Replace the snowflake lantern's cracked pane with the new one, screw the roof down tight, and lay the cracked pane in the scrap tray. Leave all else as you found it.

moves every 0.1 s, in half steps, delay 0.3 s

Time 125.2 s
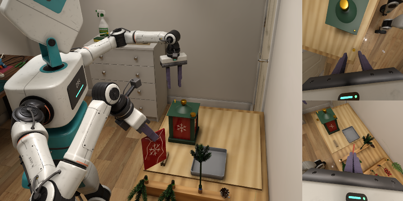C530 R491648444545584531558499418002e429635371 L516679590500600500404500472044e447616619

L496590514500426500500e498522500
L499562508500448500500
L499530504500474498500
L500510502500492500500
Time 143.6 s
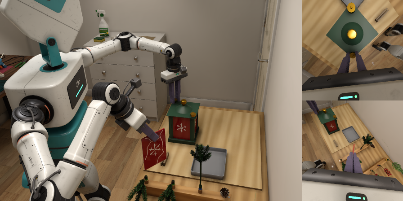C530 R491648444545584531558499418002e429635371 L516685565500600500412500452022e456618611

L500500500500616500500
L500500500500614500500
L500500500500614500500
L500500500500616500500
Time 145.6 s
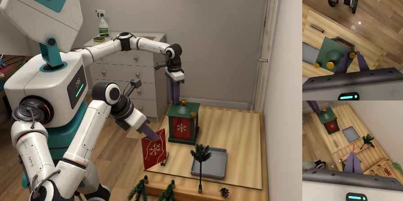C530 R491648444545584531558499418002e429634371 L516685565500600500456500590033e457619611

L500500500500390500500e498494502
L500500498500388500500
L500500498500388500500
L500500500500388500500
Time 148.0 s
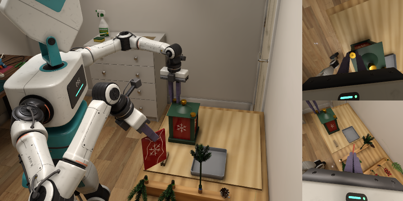C530 R491648444545584531558499418002e428634371 L516685565500600500587500451022e456618611

L500500500500614500500
L500500500500614500500
L500500500500614500500
L500500498500614500500
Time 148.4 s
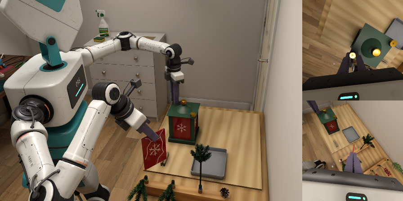C530 R491648444545584531558499418002e428634371 L516685565500600500522500402022e456618611

L500500498500612500500
L500500498500612500500
L500500498500614500500e500494498
L500500498500614500500
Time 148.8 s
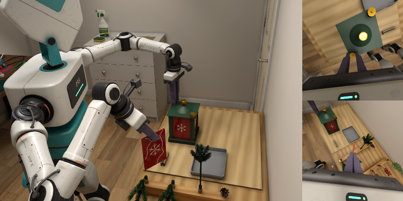C530 R491648444545584531558499418002e428634371 L516685565500600500439500421022e456618611

L500500498500614500500
L500500498500614500500
L500500498500614502500
L500500498500614502500
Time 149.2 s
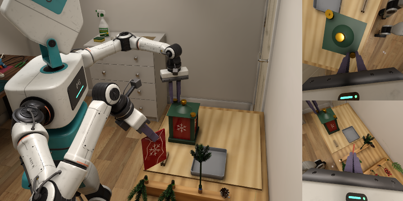C530 R491648444545584531558499418002e429635371 L516685565500600500400500495022e456618611

L500500498500614500500e502498498
L498500498500614500500
L498500500500612500500
L498500500500606500500
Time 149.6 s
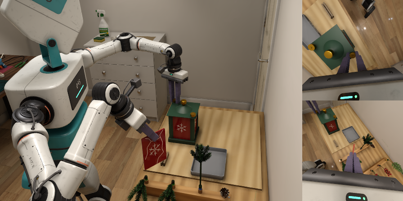C530 R491648444545584531558499418002e429635371 L516685565500600500433500574022e457619611

L498500500500566500500
L500500500500524500500
hold
hold
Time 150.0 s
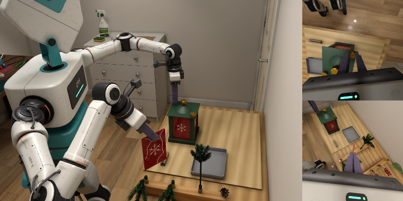C530 R491648444545584531558499418002e429635371 L516686565500600500505500600023e456619611

L500500500500502500521
hold
hold
hold
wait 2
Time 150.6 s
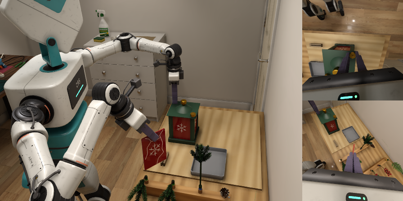C530 R491648444545584531558499418002e429635371 L516686565500600500509500600023e456619611

R501500504502502500500 L500498500
R510506530506508503500 L500488500
R520512561509516507500 L500476500
R530516591513526510500 L500468500
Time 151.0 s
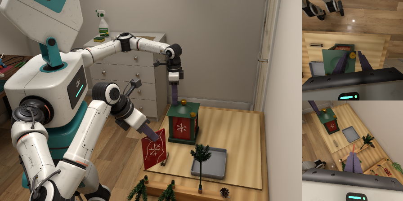C530 R491648444545584531557500418002e429635371 L516685565500600500510500600044e456619611

R537520606517532510500 L502462502
R544524605517534508500 L504446517503500494500
R551530598517534506500 L507432537506500485500e475468523
R563536586518536505500 L510436572510500473500
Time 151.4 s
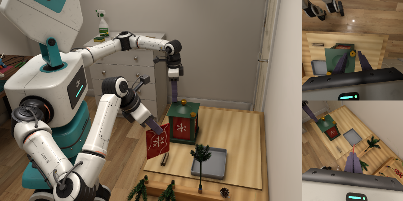C530 R496651460544584531544510411002e440636379 L516680565500600500510500600044e456618611

R575544571516538502500 L516448603514500462500
R587554559516538498500 L520456616514500456500
R594560548517538496500 L519458610514500456500
R600562538517540496500 L514464587511500465500
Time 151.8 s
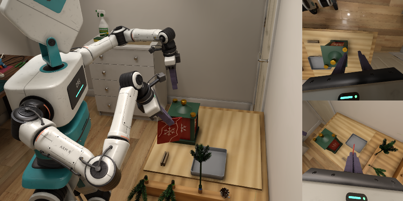C530 R509658480548583529517523404002e456640398 L518666577516598506509492599044e450613616

R602562537517540494500 L510476560509500477500
R602564537517540492500 L506488531506500489500
R596560534515538492500
R577548527513528494500
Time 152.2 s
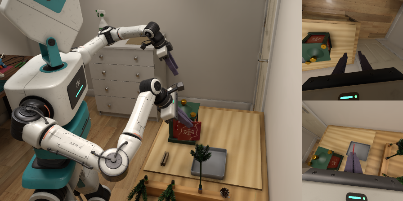C530 R530671491556579523489535407002e461647412 L521658599544588515505481598044e432615629

R554534518511520495500
R527516506
R508506499
R502502498500500498500
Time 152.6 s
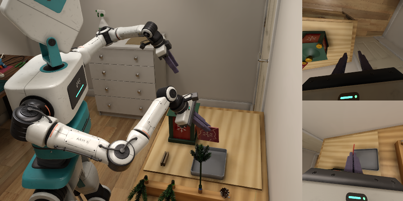C530 R548683499564575516469545416002e463651428 L521657601547587517505479598044e429616630

hold
R500500498
R500504498
R498522500
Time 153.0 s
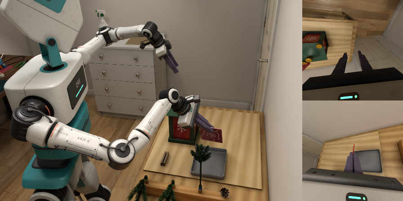C530 R550684500566574516467547418002e463652430 L521657601547587517505479598044e429616630

R498544500502502502500
R500554498e495508493
R500554500500500500500e497502492
R500542498
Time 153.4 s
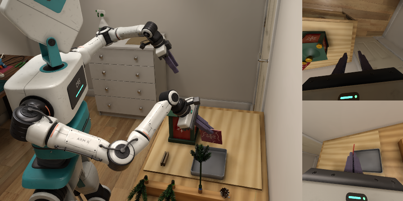C530 R550688500565574516467547418002e462653430 L521657601547587517505479598044e429616630

R498530500
R500518500
R500508500500500500540
R500504500
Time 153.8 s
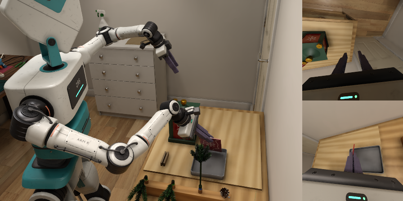C530 R550698499565574516466547418002e461655429 L521657601547587517505479598044e429616630

hold
hold
hold
hold
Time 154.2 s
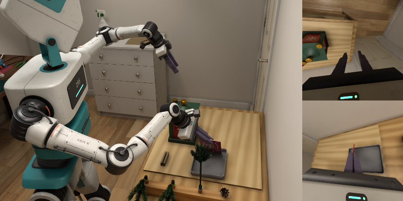C530 R550700500565574516466547418007e461657430 L521657601547587517505479598044e429616630

R498502498
R492518485498500500500
R488538470494502499500
R485548464492502499500 L500500500
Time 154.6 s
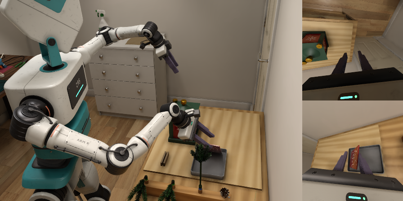C530 R550700500565574516466547418042e461657430 L521657601547587517505479598044e429616630

R483548463492502499500
R484550467490502499500e491508480
R490546474490502499500e500496486
R493538481492502499500e501498494
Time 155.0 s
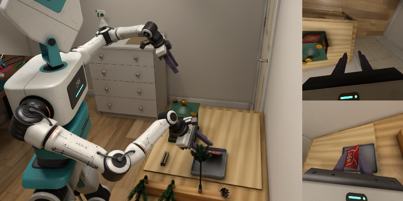C530 R547709493566575511465543417042e458660426 L521657601547587517505479598044e429616630

R494530485494502499500e500498498
R495518491494502499500e504492501
R499510494494502499500e506490501
R499504496
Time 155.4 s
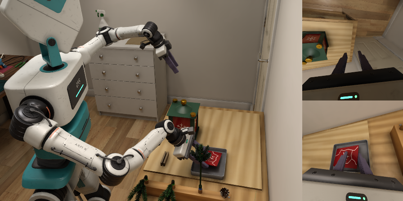C530 R545718488567574506465538415042e457661423 L521657601547587517505479598044e429616630

R497500493
R495498491
R495500491
R497502493
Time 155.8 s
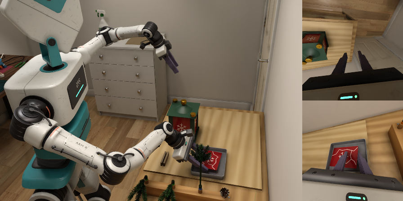C530 R545720486567574502464536414042e458660423 L521657601547587517505479598044e429616630

hold
R500500500
hold
R500496500
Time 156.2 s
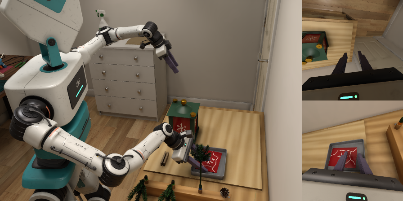C530 R544720484567574503464536414042e457660421 L521657601547587517505479598044e429616630

R493478503
R487458504500500500528
R482448510500498500500
R476444515501496504500
R458438526507494511500
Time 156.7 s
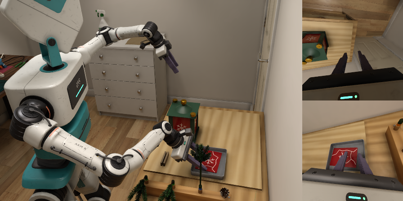C530 R543717485567574503464536414042e457659420 L521657601547587517505479598044e429616630

R442428538510492516500
R435424543512490518500e513466494
R433422545511490520500
R433424545511490520500
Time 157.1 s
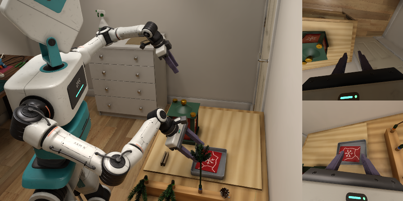C530 R535703489563577508465537414070e459655417 L521657601547587517505479598044e429616630

R435428543511490520500
R449442535508492515500
R466460524505494511500
R484480512
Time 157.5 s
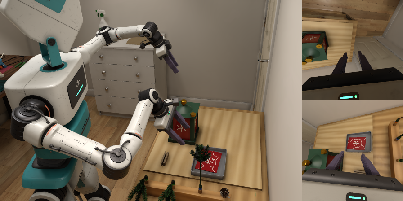C530 R520686499551584519467540414070e461648417 L521657601547587517505479598044e429616630

R495496505
R500500502502500500500
hold
hold
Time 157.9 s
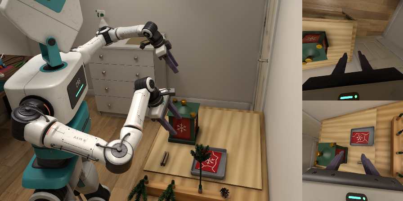C530 R514679503545587523467540414070e463645419 L521657601547587517505479598044e429616630

hold
hold
hold
hold
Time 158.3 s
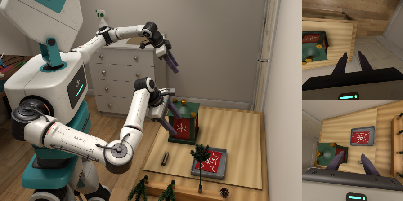C530 R514679503544586524467541415070e463645419 L521657601547587517505479598044e429616630

hold
hold
hold
hold
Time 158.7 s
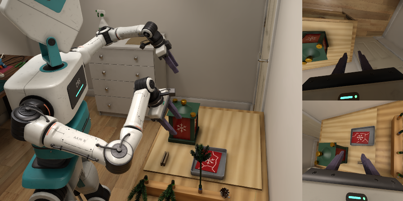C530 R514679503544586524467541415070e463645419 L521657601547587517505479598044e429616630

hold
hold
hold
hold
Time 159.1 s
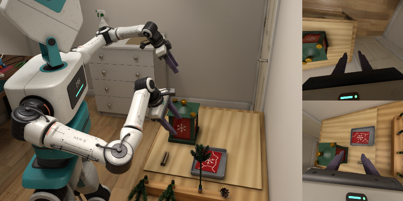C530 R514679503544586524467541415070e463645419 L521657601547587517505479598044e429616630

done
